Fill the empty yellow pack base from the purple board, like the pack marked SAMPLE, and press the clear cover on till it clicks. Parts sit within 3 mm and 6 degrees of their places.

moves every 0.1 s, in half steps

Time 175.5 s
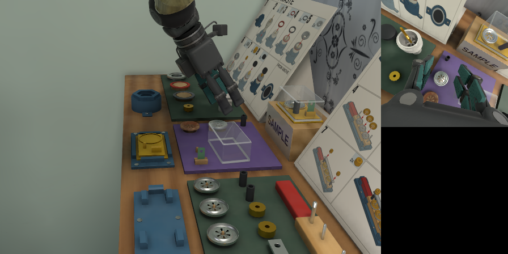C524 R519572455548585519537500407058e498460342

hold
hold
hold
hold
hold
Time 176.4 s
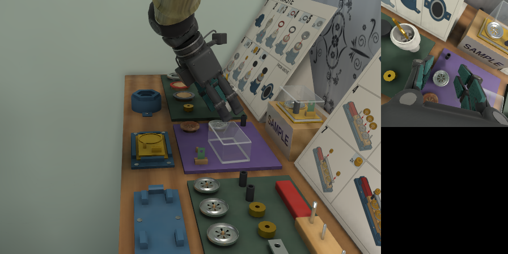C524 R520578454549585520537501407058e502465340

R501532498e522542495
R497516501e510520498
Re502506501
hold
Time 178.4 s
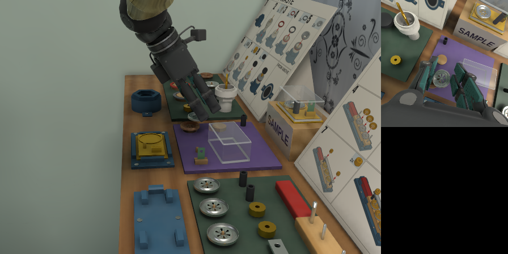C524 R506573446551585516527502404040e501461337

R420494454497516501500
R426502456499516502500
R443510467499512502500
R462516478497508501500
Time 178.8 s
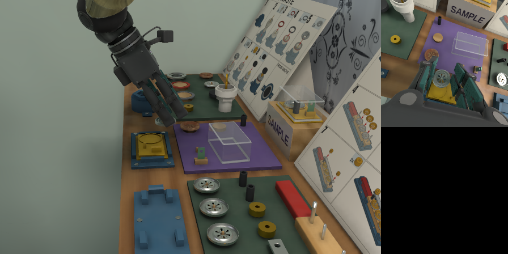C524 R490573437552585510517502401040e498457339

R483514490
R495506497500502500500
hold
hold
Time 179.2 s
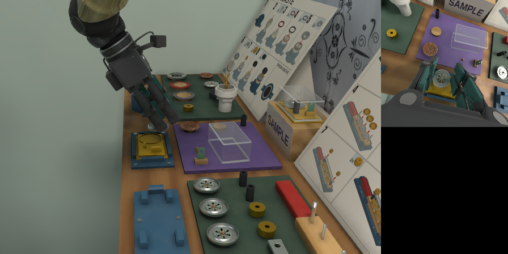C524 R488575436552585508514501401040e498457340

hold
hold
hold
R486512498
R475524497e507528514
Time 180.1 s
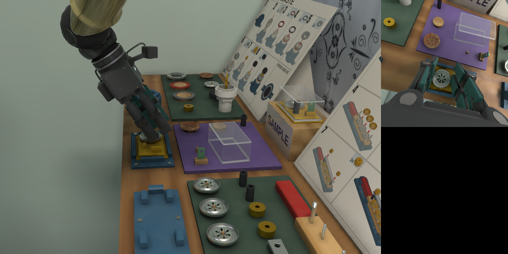C524 R484581435552585508514501401040e501465342

R500506500e501506503
R500504500
hold
hold
R500500500500500500510
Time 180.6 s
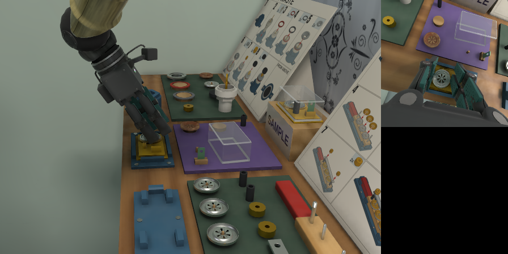C524 R484581435552585509515501401040e501466342

R500500500500500500508
hold
hold
hold
hold
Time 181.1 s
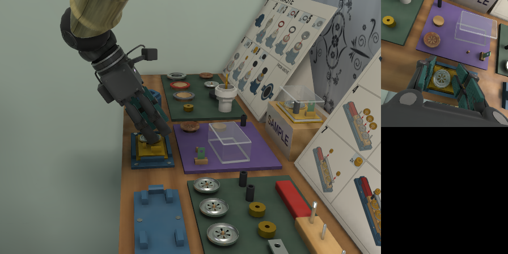C524 R484581435552585509515501401048e501466342

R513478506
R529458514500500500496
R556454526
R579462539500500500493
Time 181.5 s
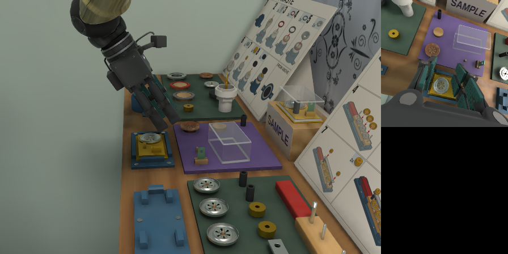C524 R490574438552585509515501401044e501463339

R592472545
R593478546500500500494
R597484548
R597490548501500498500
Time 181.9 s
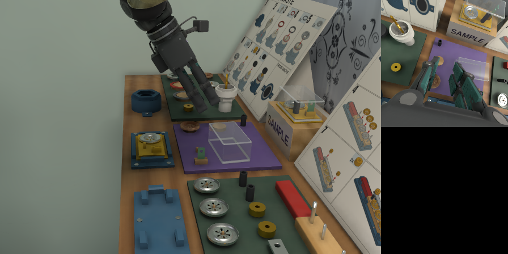C524 R511569448552585508514500401034e503466338

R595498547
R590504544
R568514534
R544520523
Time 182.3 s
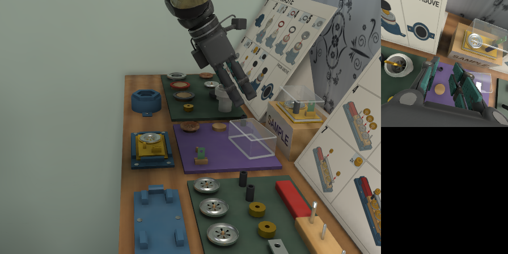C524 R530570457552585507514500401034e505474342

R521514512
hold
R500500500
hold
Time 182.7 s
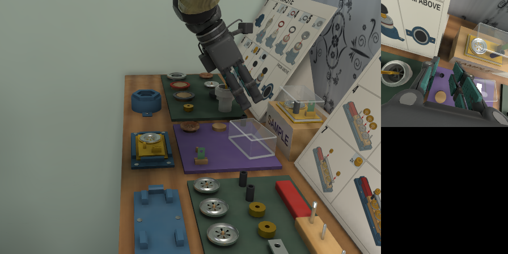C524 R532572459552585508514501401034e505476343

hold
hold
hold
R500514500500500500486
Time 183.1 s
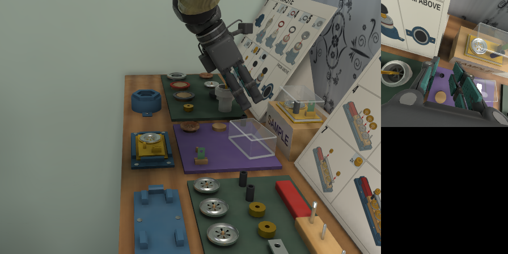C524 R533572459553585508514501401034e505476343

R501530498
R501536498
R501534498
R498526499e505522503
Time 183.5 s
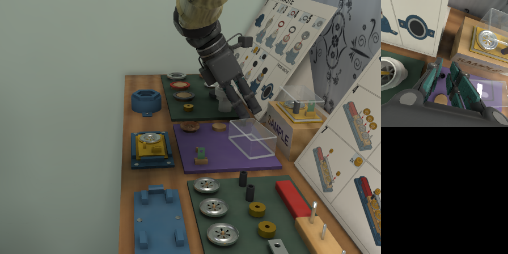C524 R533580458553585508514501401020e506480344

R497518501e508524497
Re506516496
R500502500
hold
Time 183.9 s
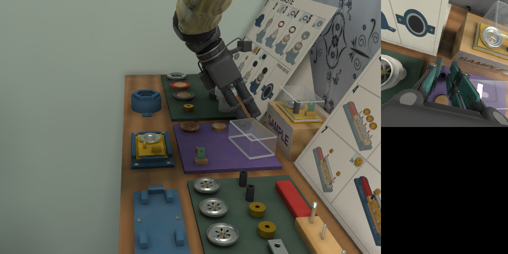C524 R533581458553585508514501401020e507483344

R500500500500500500488
hold
hold
hold
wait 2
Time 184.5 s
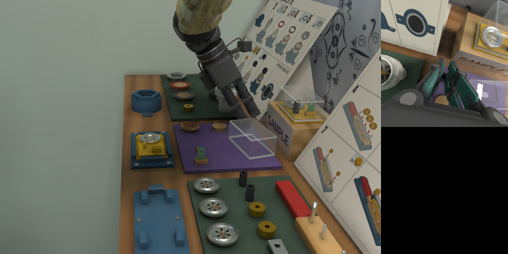C524 R533581458552585508514501401012e507483344

R500500500500500500490
hold
hold
hold
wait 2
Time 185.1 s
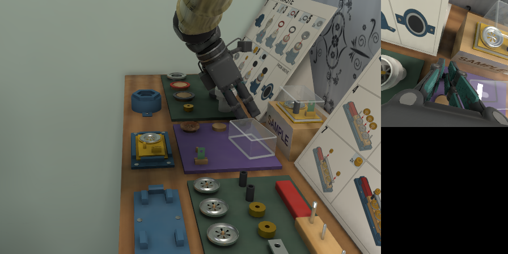C524 R533581458552585508514501401011e507483344

R498482499
R494466495
R477454483
R454454470
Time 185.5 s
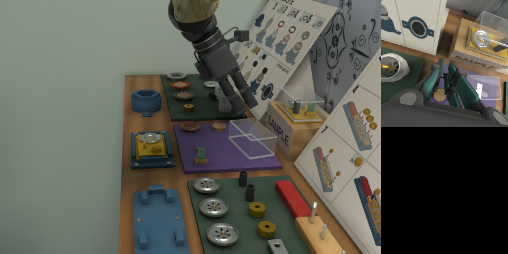C524 R531575457553585508514501401011e507479342

R435460459
R424470451
R419478447
R417484446
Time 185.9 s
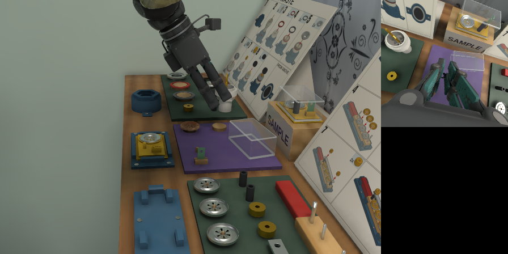C524 R513568445553584509515501401011e506469335

R418490444
R416494443
R415500445
R417508446
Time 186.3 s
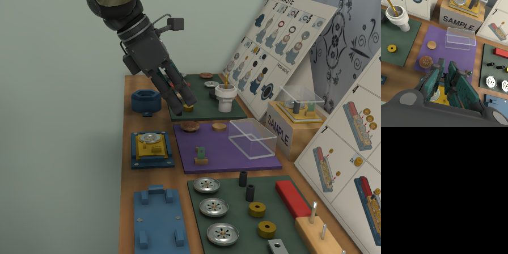C524 R495567434553584509515501401011e505462330

R423518448
R429526453
R449532467
R471532482
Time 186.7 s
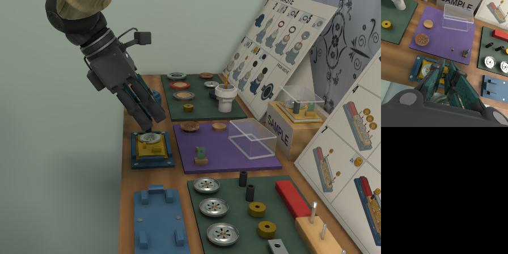C524 R482572425553585509515501401011e504461331

R488522492
hold
hold
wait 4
R497506501
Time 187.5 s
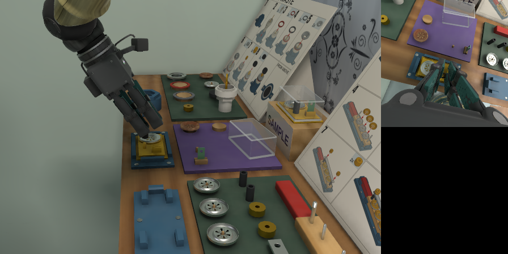C524 R481574424552585508514501401011e504462332

R496512503
R497514501
R498512499
R498508499
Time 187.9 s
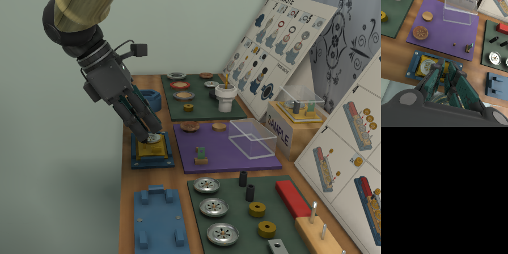C524 R480577425552585508514501401011e504464334

R500508500
R500512500
R500516500
hold
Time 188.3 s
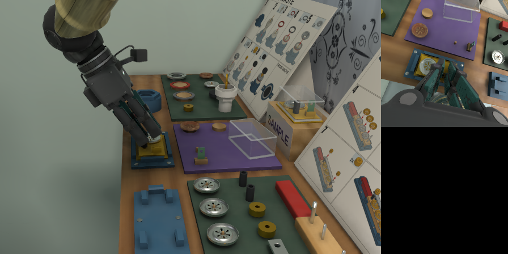C524 R480580425552585508514501401011e504465335

hold
R500500500
hold
R500500500500500500510
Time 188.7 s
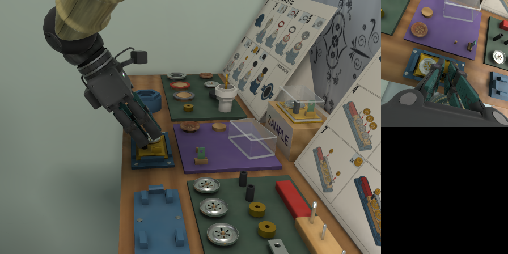C524 R480580425552585508514501401011e504465335

R500500500500500500508
hold
hold
hold
hold
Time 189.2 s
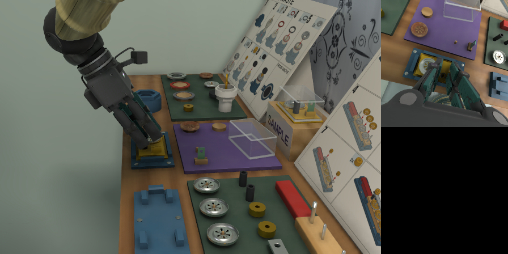C524 R480580425552585508514501401019e504465335

R500480500
R503462499
R519452493501500498500
R538454485501500498509
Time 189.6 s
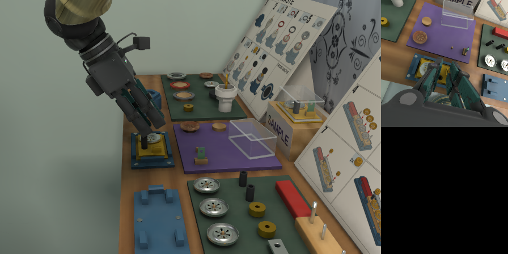C524 R483572424553584509514501401019e504462331

R563466474
R579480468499500497515
R587494466
R581504468501498498500
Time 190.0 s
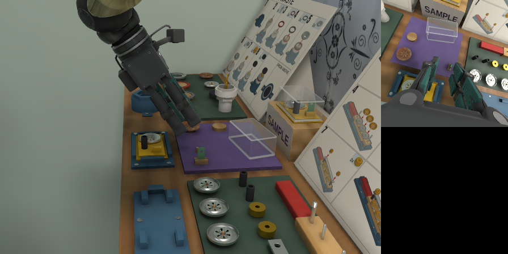C524 R500569417554584508515500401034e508459318

R565516475501500498500
R541518484501500498500
R516514494
hold
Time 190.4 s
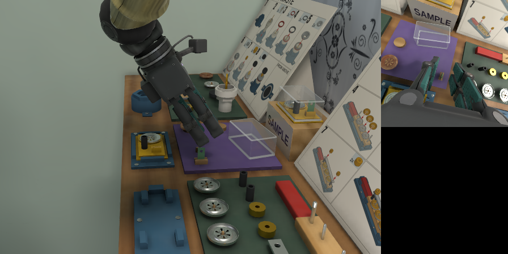C524 R508572414554583509515501401034e510461312

R500500500
hold
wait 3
R500516500500500500479
R501532498
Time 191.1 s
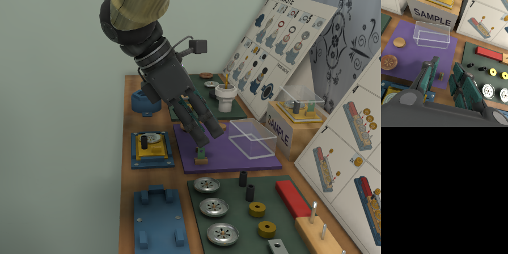C524 R508573414555583509515501401031e511462312

R501534498
R500524500
R498512499
hold
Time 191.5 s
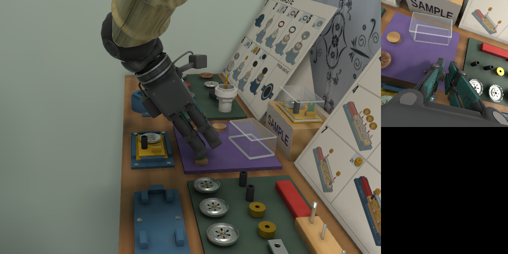C524 R508579414555583509515501401013e512465314

hold
R500500500500500500487
hold
hold
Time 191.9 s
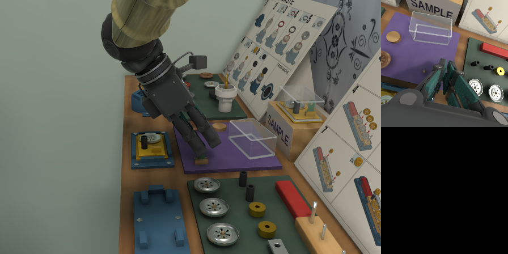C524 R508579413555583509515501401005e512465314

hold
hold
hold
R499490502
R499478502
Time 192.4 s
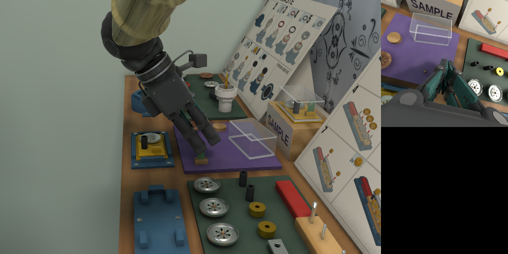C524 R508577414555583509515501401000e512464314

R498474499
R496474500
R478474510499502506500
R457476517497502512500
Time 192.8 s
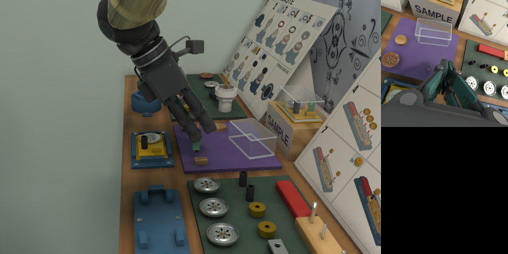C524 R504572415552585508514501401000e511461313

R433484526497500516500
R421494532498500519500
R433506526497500516500
R454512518499500513500
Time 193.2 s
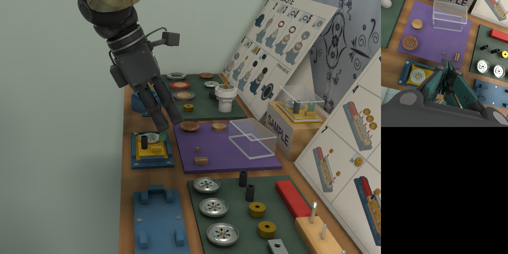C524 R490571420542591506514500401000e509463319

R476510509
hold
hold
hold
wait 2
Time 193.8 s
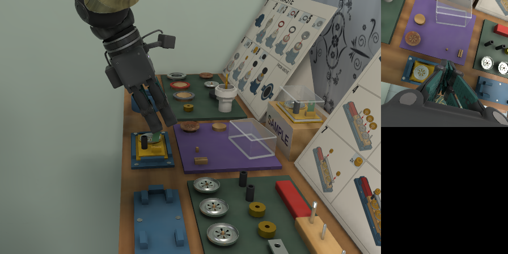C524 R488572421540591507514501401000e510464320

R500500500
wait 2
R500510500
R500518500
R500518500
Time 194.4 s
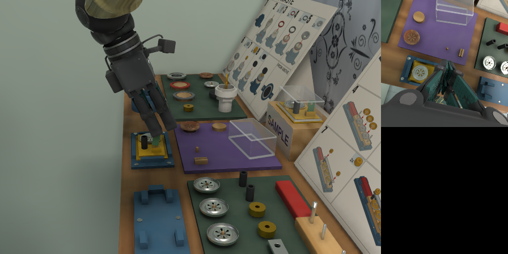C524 R488575421540591507514501401000e510465321

R500512500
R502504501501500498500
R504502502500500496500
R500502500501500489500
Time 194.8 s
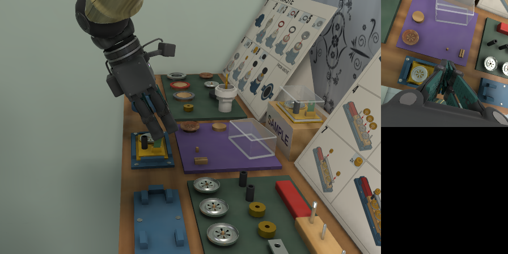C524 R489576421542590507514501401000e510466322

R494504499504500482500
R489508499504500478500
R492510498502500481500
R494506499501500489500
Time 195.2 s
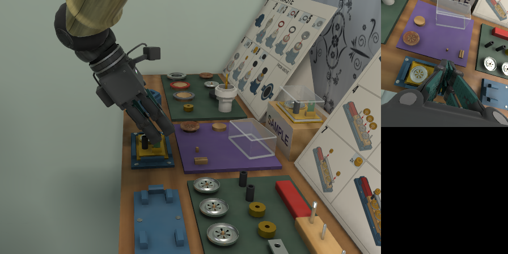C524 R487577421554584509514501401000e506463329

hold
hold
R500502500500500500500
hold
R500502500500500500510
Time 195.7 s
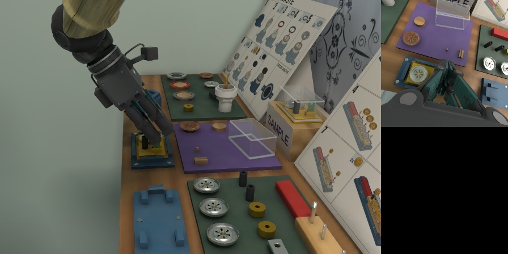C524 R487577421555583509514501401000e505462330

R500502500500500500503
hold
hold
hold
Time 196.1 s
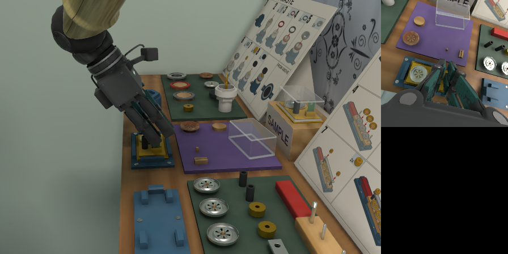C524 R487578421555583509514501401008e505462330

hold
hold
R502486501499494502500
R505472503497486501500
R514468504496476500500
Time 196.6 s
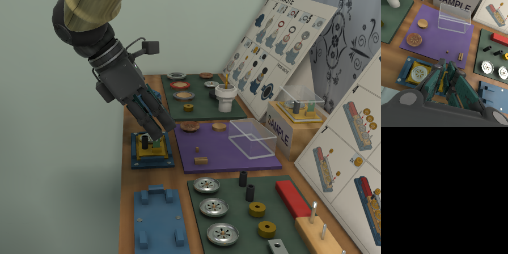C524 R487574421554583512521500402008e505461327

R522474506495468502505
R529482509494466504500
R533486509494464504513
R532488511496464505500
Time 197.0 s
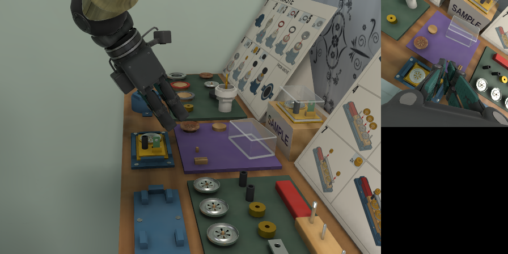C524 R494570423548585521546496411008e507458318

R534490512496464505521
R535492510494464504500
R535492510494462504513
R532492511496464505500
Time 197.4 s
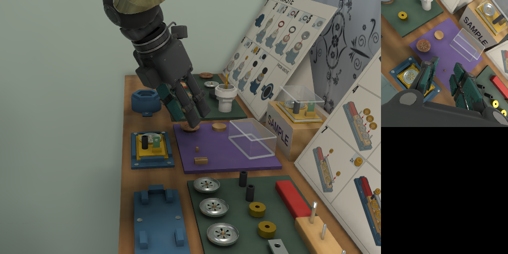C524 R501568426538588529569494428037e510459309

R532496511496464503508
R535496510495464502500
R535498510494464504508
R535496510494464504500
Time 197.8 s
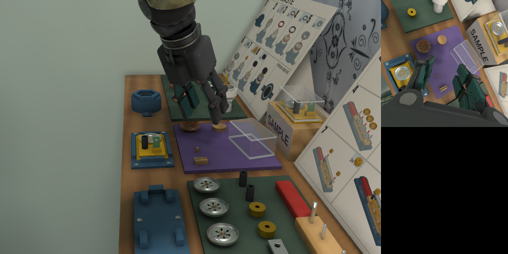C524 R508568428529590534584493446053e513462303

R535498510494462504509
R532500511494464504500
R534500512496464503508
R535500510496464503500
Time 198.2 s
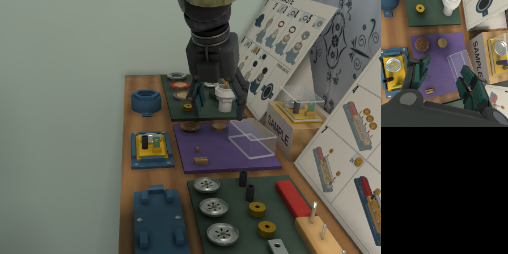C524 R517567430515592536597494475070e517469298

R533500509494464504507
R533502509494464504500
R534502512495464502500
R535506510495464502500
